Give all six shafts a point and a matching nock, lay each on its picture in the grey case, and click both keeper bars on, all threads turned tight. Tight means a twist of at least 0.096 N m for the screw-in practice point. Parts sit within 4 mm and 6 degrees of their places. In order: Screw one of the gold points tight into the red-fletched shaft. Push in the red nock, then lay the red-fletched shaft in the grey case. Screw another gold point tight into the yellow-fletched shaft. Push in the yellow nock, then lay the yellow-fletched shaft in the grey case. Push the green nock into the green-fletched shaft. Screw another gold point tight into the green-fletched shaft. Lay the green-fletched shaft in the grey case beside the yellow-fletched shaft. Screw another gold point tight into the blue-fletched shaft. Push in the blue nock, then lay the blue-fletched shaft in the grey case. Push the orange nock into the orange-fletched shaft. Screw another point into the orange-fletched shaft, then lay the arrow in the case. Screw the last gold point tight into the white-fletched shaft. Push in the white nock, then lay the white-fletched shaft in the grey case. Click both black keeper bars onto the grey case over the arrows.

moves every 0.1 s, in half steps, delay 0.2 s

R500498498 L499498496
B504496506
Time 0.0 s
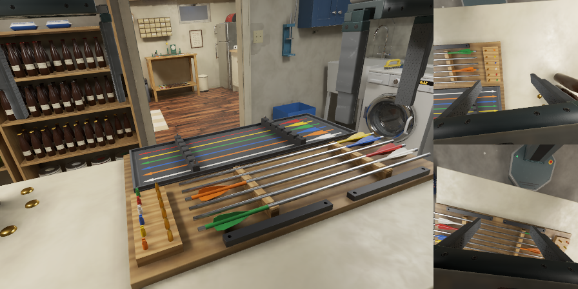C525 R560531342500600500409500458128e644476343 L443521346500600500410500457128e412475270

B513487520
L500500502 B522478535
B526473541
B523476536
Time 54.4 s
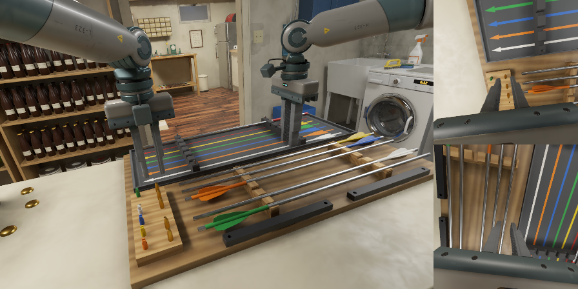C525 R547571406499600501465499594024e626490375 L460569373500600500594500535024e436478294

hold
hold
R499508496 L500508498
R499518496 L500520498
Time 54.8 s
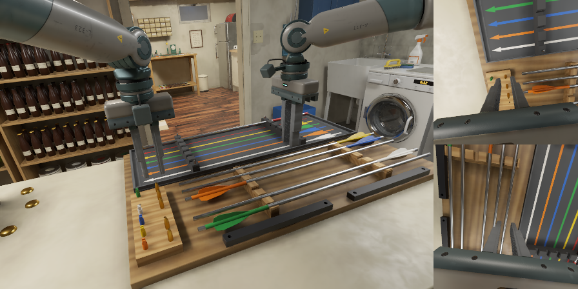C525 R547571405500600500465500594024e626490375 L460569373500600500594500535024e436478294

R499536496 L499538498500502502500
R499550496 L499550498
R501552496e488522507 L499550496
R501544496e486516507 L499542496
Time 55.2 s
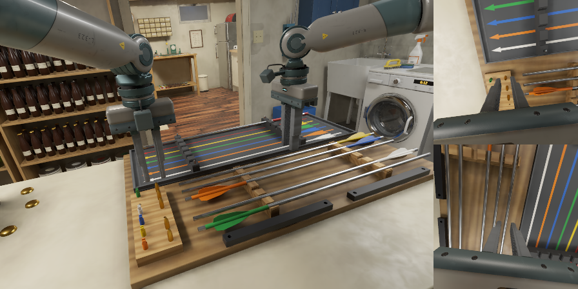C525 R547575405500600500465500594024e625491375 L460573374500600500594500534024e436480295

R500528498500502500500 L501528496
R499514496 L501518496
R499506498
R500502498500500500476 L499502498500500500476
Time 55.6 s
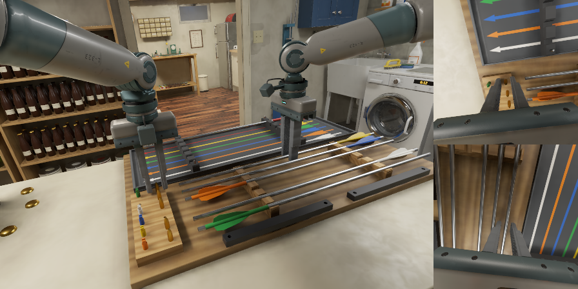C525 R547583405501600500466500594024e625494376 L460580373500600500594501534024e436484296

R500500498
hold
hold
hold
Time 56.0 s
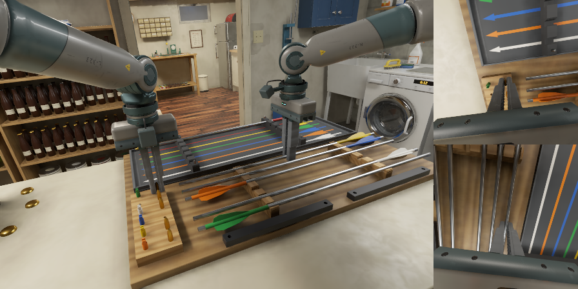C525 R547583405500600500466500594008e624494376 L460581374500600500594501534007e436485296

R501492496 L501492496
R501484496 L501482496
R501464496 L501464494500494498500
R501444494 L504446493501484494500
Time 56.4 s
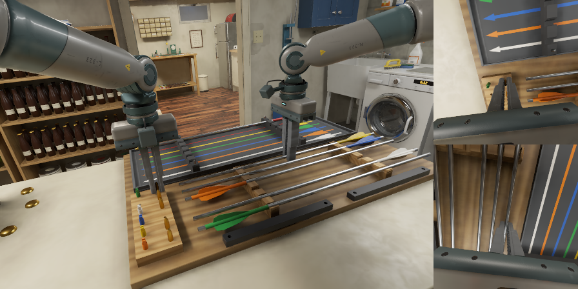C525 R547583405500600500466500594008e624494376 L460581374500600499594501534007e436485296

R507424489 L509436488502460482500
R514412485 L514432483501436471500
R524408477 L519434480498408458500
R532408469e534466479 L524438477494388449500e440484444
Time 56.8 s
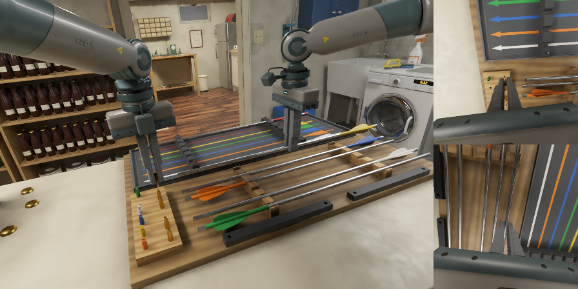C525 R548574405500600500466500594008e626492375 L461573373505600501589496546007e435481294

R539410466e541466477 L527442474485378443500
R542410465e539468477 L527440474478376439500
R542412465e539472477 L527440474469378435500
R542412463e537472476 L527440474459380432500
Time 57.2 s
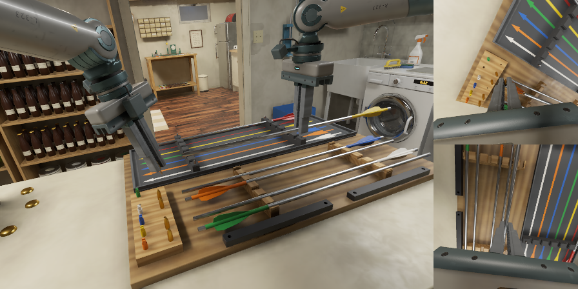C525 R553559400500600500466500594008e632486372 L465563369530595508540480589007e425477285

R542412463 L525438473450386428500
R542412463 L525438473442392426500
R542412463 L523436473437400423500
R542412463 L523436473429406421500
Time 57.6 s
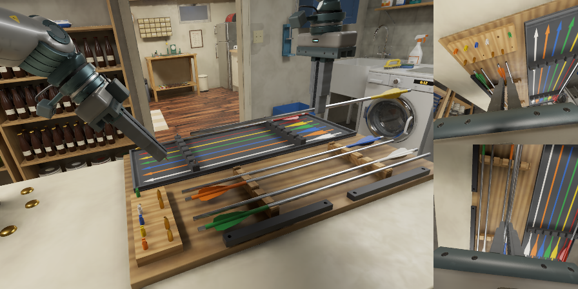C525 R560545395500600500466500594008e640481367 L469553365556581517469501595007e415476274

R542416465 L522436470422414417500
R539420466 L521434472416422415500
R531436473 L521434472410432412500
R522452479e509482488 L519432472406442411500
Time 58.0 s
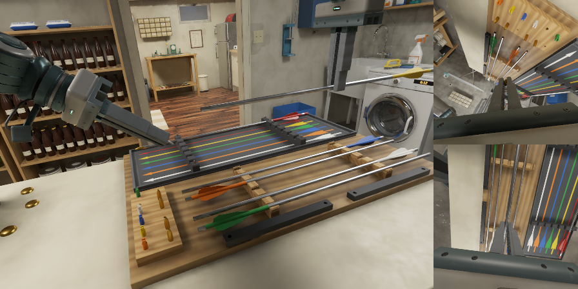C525 R567531389500600500466500594008e646478363 L473543361577559525439556556007e407478264

R512472486 L519434472403452410500
L517434471401460410500e484518480
R501494496 L521438472406472415500e508478502
L520444476414480423500e537434527
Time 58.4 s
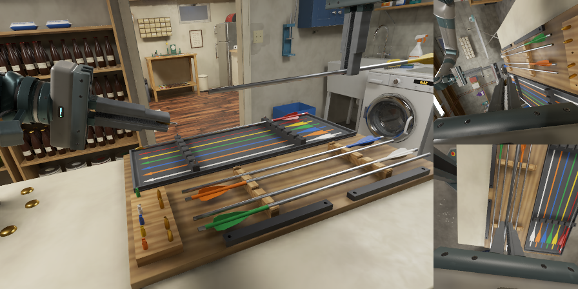C525 R571524386500600500466500594008e649476360 L477532357591530530470595496007e402483258

L528452488431486438500e555420546
L535462500449490455500e557430551
L535476509470492472500e547456544
L531488508485496486500
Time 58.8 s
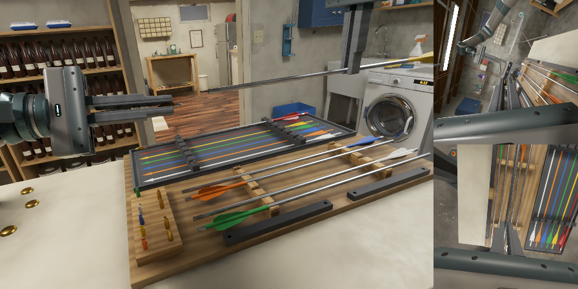C525 R571523386501600500466500594008e649475360 L481524353595505532512585449007e405476259

L521494505
hold
hold
hold
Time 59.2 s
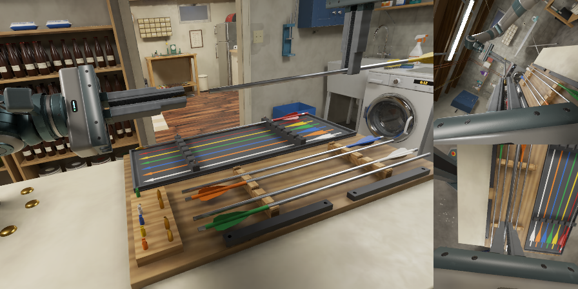C525 R571523387500600500466500594008e649476360 L486522355594500534521579442007e411470265

L504498499
L510498500
L517496504
L525496508
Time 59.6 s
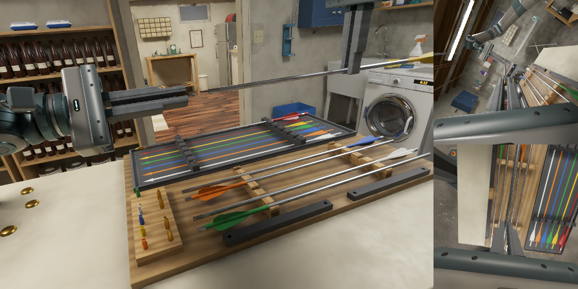C525 R571523386500600500466500594008e649475360 L487522356594500534521579442007e412469265

L527496509
L529498507
L525498506
L523498506
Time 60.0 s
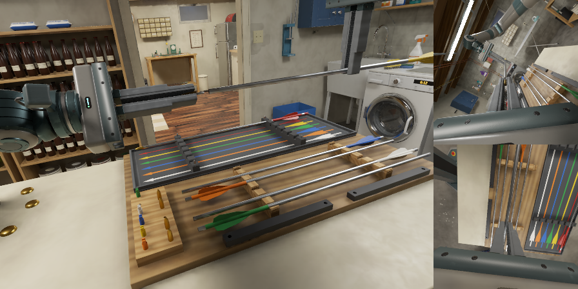C525 R571523386500600500466500594008e649476360 L490521357594500534521579442007e413470267

L517498504
L514498501508500502500
L508498500547500518500e477536492
L505498497593500533500e463554483
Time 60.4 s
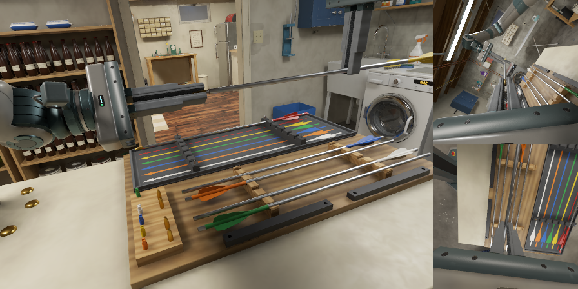C525 R571523386500600500466500594008e649475360 L494521359594500534521579442007e414470269

L503498497627500546500e449580473
L501498496642500551500
L500498498646500552500
L502496499647500555500
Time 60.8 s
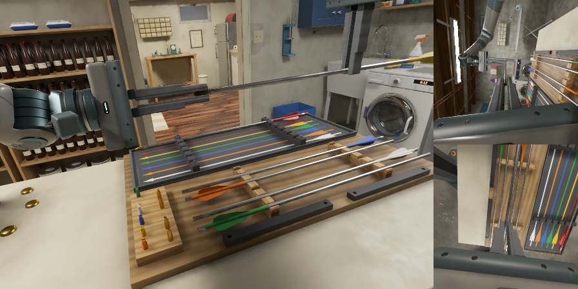C525 R572523387501600500466500594008e650475360 L495522359594500534504599488007e409477266

L502496499647500555500
L503496497647500555500
L503498497648502553500
R497498495500500500500 L501498496648502553500
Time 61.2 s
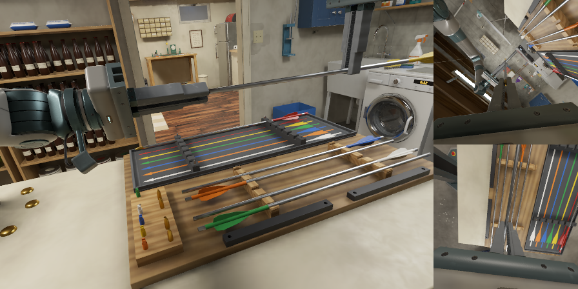C525 R571523387500600500466500594008e650476360 L495521359594500534476572565007e402489262

L500498498648500553500
L502498499648500553500
Re493496502 L503498497650500553500e495574495
L503498497650500553500
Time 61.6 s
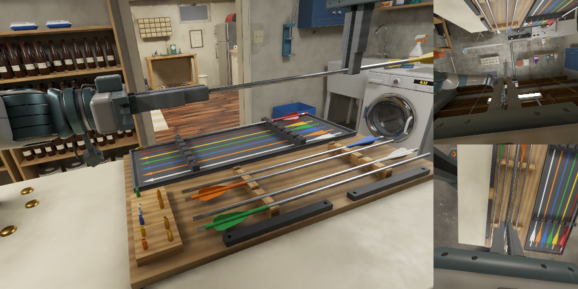C525 R571524386500600499466501594008e650476360 L495521359594500534466491594007e399502259

L503498497648500553500
R497496497 L503498497648500553500
L502500499648500553500
L502500499648500553500
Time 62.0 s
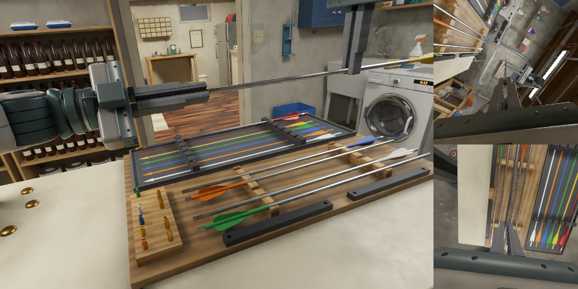C525 R571524386500600499466501594008e650475360 L495521359594500534482416551007e398514257

L502500499648500553500e513570505
L503498497648500553500
L503498497647500555500
L503498497647500555500
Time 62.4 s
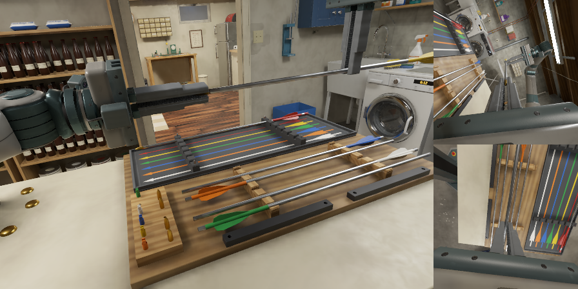C525 R571523387500600500466501594008e650475360 L495521359594500534511405470007e399526257

L503500497647502555500
L503500497640502551500
L502500499600502537500
L502500499555500520500
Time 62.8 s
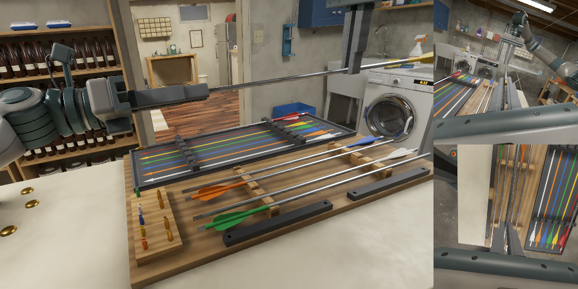C525 R571523387500600499466501594008e650475360 L495521359594501535533466412007e402537257

hold
hold
L503498497502500500500
hold
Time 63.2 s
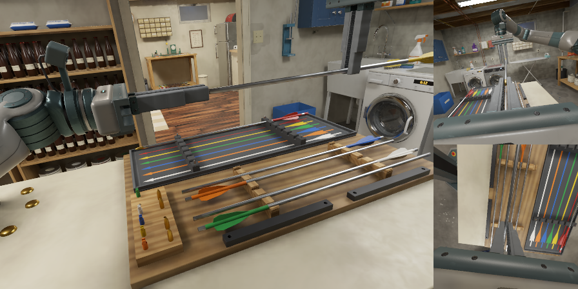C525 R571523387500600500466501594008e650475360 L495521359594500535535501406007e405544258

L503498497
L503498497475502492511
L503498497430500475500e487462501
L501498496388500460500
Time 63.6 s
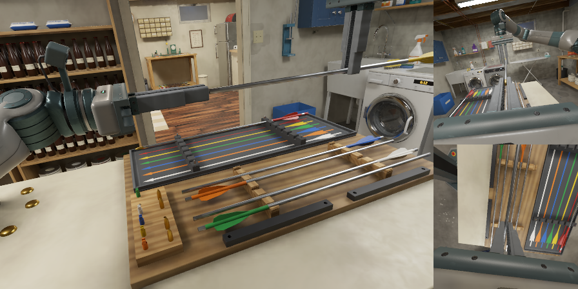C525 R571523387500600500466501594008e650475360 L495521359594500535535501406007e405545258

L499498496363500452500
L499498496356500448500
L499498496354500448500e482426500
L497500497352498447500
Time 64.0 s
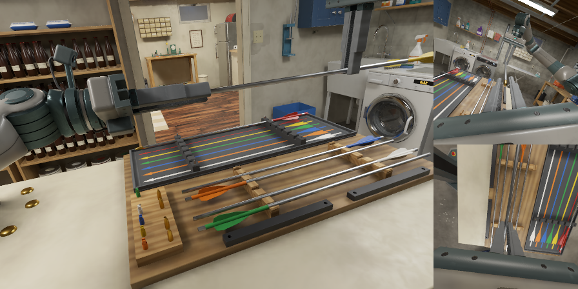C525 R571523386500600500466501594008e649475360 L495521359594500534527441424018e402537258

L497498497352498447500
L499498498352498447500
L499498496354500448500
L499498496354500448500
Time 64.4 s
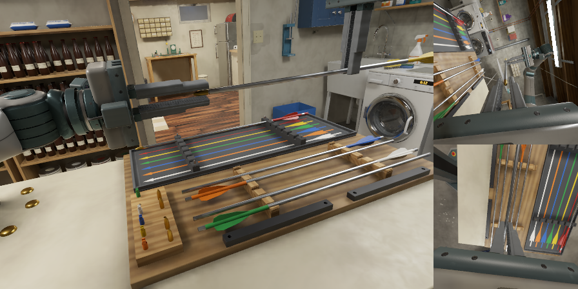C525 R571523387500600500466501594008e649475360 L495521359594500534501400497018e399525257

L497498497354500448500e500422510
L497498497354500448500
L499498498354500448500
L499498496352500447500
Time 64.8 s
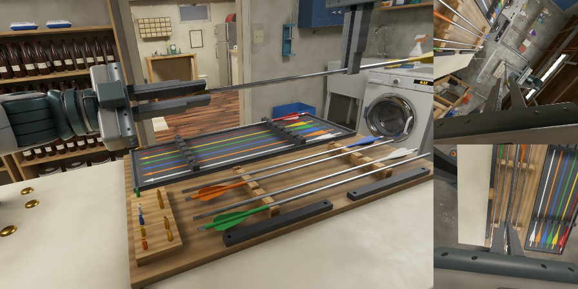C525 R571523387500600500466501594008e649475360 L495521359594500534474435571018e398514258

L499498496352500447500
L499498496354500448500
L499498498354500448500e522422520
L499498498354500448500
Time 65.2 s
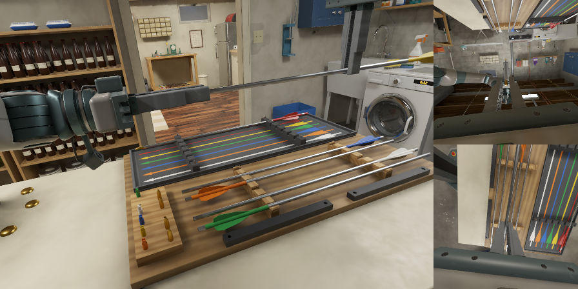C525 R571523387500600500466501594008e649475360 L495521359594500534466519592018e399502259

L499498498354500448500
L500498498354500448500
L499498496354500448500
L499498496360500449500
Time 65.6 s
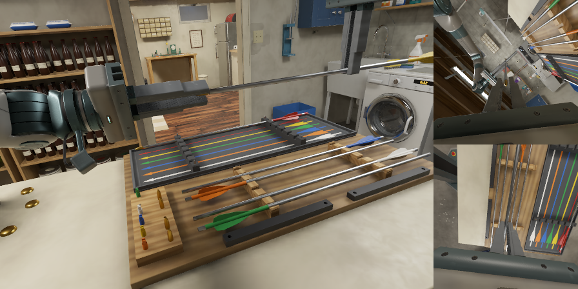C525 R571523387500600500466501594008e649475360 L495521359594500534484589543018e403489262

L499498498373500454500e533446525
L501498496388500460500e540444530
L499496498451500482500e530460522
L499498498530500512482
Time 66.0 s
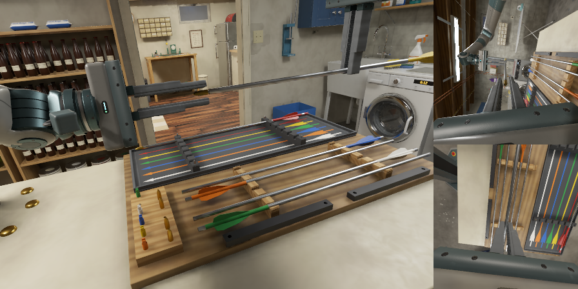C525 R571523387500600500466501594008e649475360 L495521359594500534512594467018e407479265

L499498496599500534500
L499498496633502547500e460574478
L497498495644500552500
L499498498646500552500
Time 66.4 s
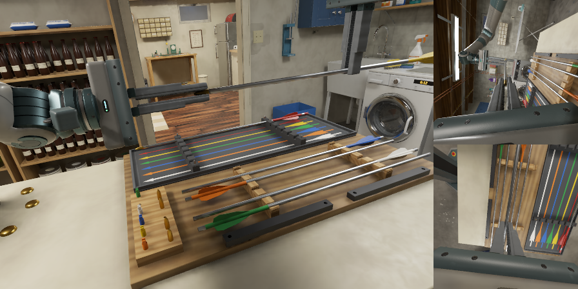C525 R571523387500600499466501594008e649475360 L495521359594500534506598482008e409476266

L500498498648500553500
R501498496 L500498498648500553500
L500498498648500553500
L499498496648500553500e484566488
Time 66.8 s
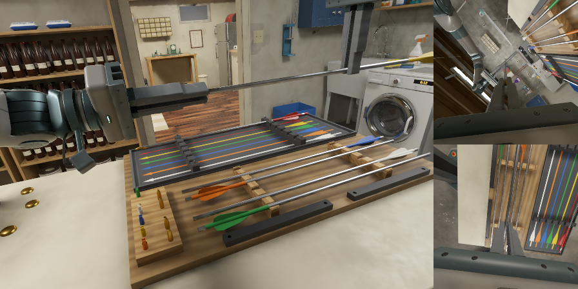C525 R571523387500600499466501594008e649475360 L495521359594500534478576561008e402490262

L499498496647500555500
L499498496647500555500
L501498496646500552500
L500498498646500552500
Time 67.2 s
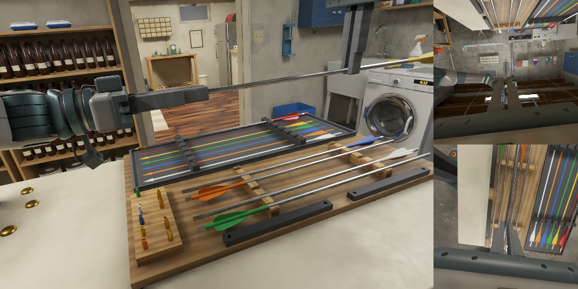C525 R571523386500600499466501594008e650475360 L495521359594500534466496594008e399501259

L499498498646500552500
L499498498648500553500
L499498498648500553500
L500498498648500553500e508570500
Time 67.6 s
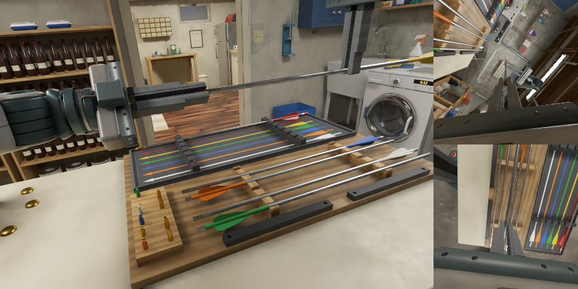C525 R571523386500600499466501594008e650476360 L495521359594500534480420556008e398513257

L500498498646502552500
L501498496646502552500
L501498496648500553500
L499498496648500553500
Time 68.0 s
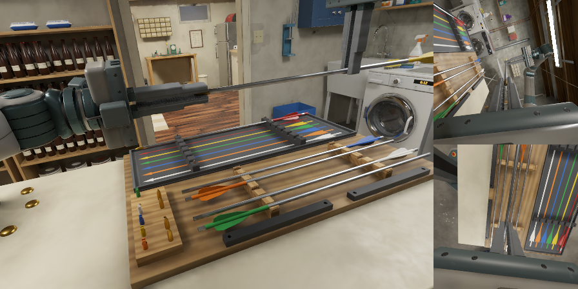C525 R571523386500600499466501594008e650475360 L495521359594500534509403476008e399525257

L499498496648500553500
L499498498646502552500e526566511
L500500498614502540500
L500498498566500524500
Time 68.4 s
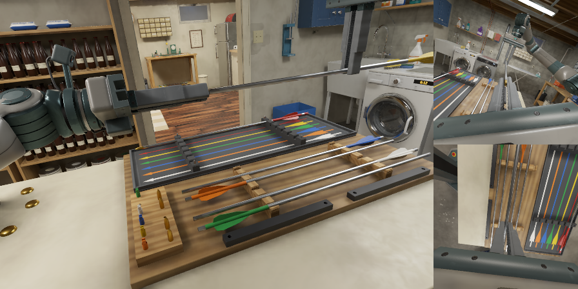C525 R571523386500600499466501594008e650475360 L495521359594500534532460414008e402537257

L501498496528500511500
L499498496
hold
hold
